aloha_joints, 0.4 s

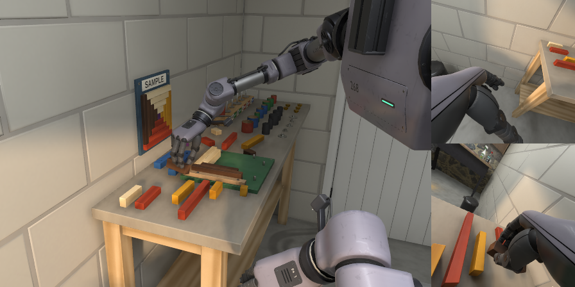R joints -23 74 107 111 -32 -57, 413 -429 934, 17 17 -97, 69 68 24, 17, tips 15 30 124, 22 62 125, 5 62 125, -12 43 56, -28 41 51. L joints -34 12 135 -144 69 -153, 236 68 930, -19 -63 -75, -96 -5 29, 96, tips 15 12 123, 26 -105 124, 5 -106 125, -16 -106 122, -40 -102 103. Torso joints 760. Base. Camera 388 579 1387, -7 -93 -36, -100 6 2
[-0.598, 0.202, 2.352, -2.521, 1.212, -2.668, 1.00, 0.015, 0.012, 0.123, 0.026, -0.105, 0.124, 0.005, -0.106, 0.125, -0.016, -0.106, 0.122, -0.040, -0.102, 0.103, -0.406, 1.292, 1.862, 1.938, -0.559, -0.988, 0.18, 0.015, 0.030, 0.124, 0.022, 0.062, 0.125, 0.005, 0.062, 0.125, -0.012, 0.043, 0.056, -0.028, 0.041, 0.051, 0.760, 0.000, 0.000, 0.000]

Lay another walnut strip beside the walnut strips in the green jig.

[-0.598, 0.203, 2.353, -2.522, 1.212, -2.668, 1.00, 0.015, 0.012, 0.123, 0.026, -0.105, 0.124, 0.005, -0.106, 0.125, -0.016, -0.106, 0.122, -0.040, -0.102, 0.103, -0.268, 1.276, 1.452, 2.436, -1.123, -1.670, 0.02, 0.016, 0.041, 0.121, 0.022, 0.057, 0.124, 0.005, 0.056, 0.123, -0.012, 0.043, 0.056, -0.028, 0.041, 0.051, 0.760, 0.000, 0.000, 0.000]
